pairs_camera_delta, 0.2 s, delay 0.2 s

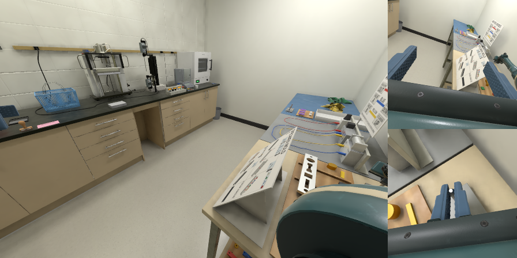R 824 219 549, 65 43 63, 46 44 -77, 9. L -301 -19 200, 67 -30 68, 74 21 -64, 110. Base. Camera 539, 0 -87 -49

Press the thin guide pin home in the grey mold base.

R: position x=+1 y=+5 z=+1 rotation rx=-0.5 ry=+0.2 rz=-0.4 grip=-9 | L: position x=+0 y=+0 z=+0 | base forward=+0 left=+0 turn_left=+0.0
